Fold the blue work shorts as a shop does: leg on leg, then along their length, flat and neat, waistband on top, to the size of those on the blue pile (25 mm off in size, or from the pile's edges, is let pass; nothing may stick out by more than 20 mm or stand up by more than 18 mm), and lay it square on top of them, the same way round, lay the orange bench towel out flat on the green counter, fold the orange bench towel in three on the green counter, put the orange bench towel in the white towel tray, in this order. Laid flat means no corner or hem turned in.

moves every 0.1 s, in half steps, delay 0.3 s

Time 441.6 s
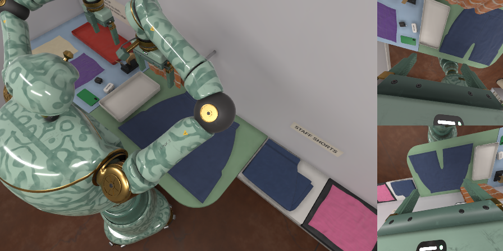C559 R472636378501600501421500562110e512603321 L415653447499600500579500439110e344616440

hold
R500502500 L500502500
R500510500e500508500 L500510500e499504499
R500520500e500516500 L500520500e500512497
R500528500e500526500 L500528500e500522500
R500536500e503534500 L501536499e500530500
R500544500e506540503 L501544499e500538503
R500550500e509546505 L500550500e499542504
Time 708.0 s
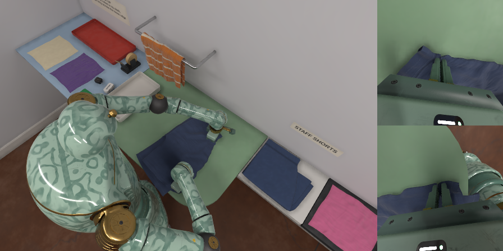C559 R491781329501600501435501424009e513718260 L532781392500600500448500414004e462709404

R497462500 L499472501501502490500
R497454503497500500500 L496466502498502490500
R496448504 L496462502498502490500
R493446507 L496462504501504487500
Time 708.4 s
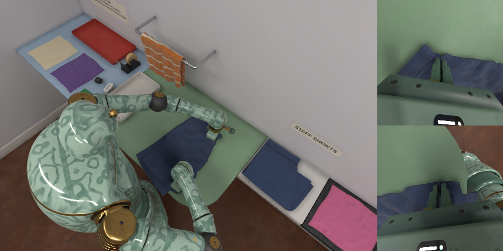C559 R491777329501600501435501424007e514715260 L532779392503600500447502415003e460708410

R490448508500502500500 L495462506504504487500
R488448510500504500500 L492462509504504487500
R488448513 L491462510501504487500
R487448515499504501500 L491464510501504487500
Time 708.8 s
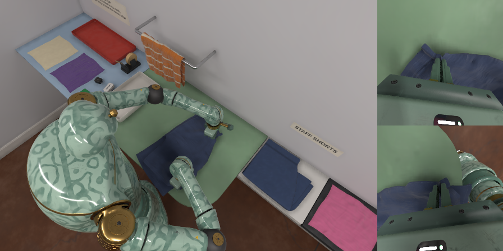C559 R490766330500600500435500424007e518707263 L531771393512599500446507416003e456706419

R485448516 L489464512504504487500
R484450518500504500500e506466532 L488464513504504487500
R483452519 L488466513504506487500
R480454519500502500500 L487468515504506487500
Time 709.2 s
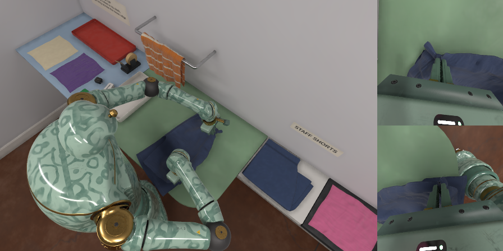C559 R487755333500600500433500426007e521698269 L529763395522598501444513418003e451704427

R481454521501502501500 L487468515504506490500
R478456524502502504500 L485468516504506490500
R477458525502504504500 L484468515505508488500
R476458527 L482470516505508488500
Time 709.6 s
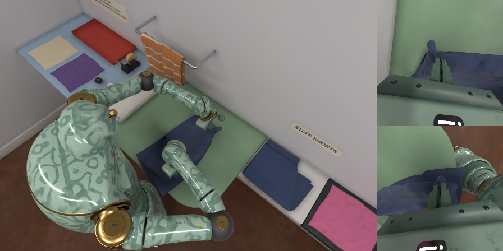C559 R483744337500600500431500427007e521690276 L526756398531595503443521421003e445701434

R474458528503502503500 L483472519505506491500
R476464527 L483474519505506491500
R478470524503502503500 L485478516505506491500
R481478518e494492524 L488484513503504494500
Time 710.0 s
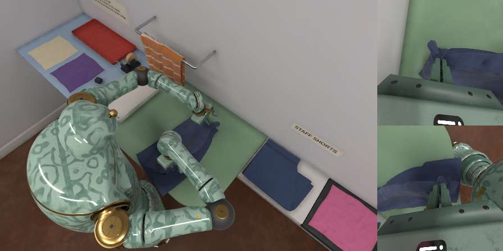C559 R479736342498600501430500429007e521683282 L523750401538592504441528425003e440700439

R488484513e496496516 L490490508501502496500e486492512
R495492506 L494494503
hold
hold
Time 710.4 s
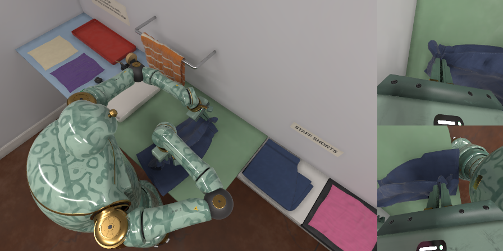C559 R474729348497600503429500429007e520678289 L520745406544590505440534428003e434698444

hold
hold
hold
hold
hold
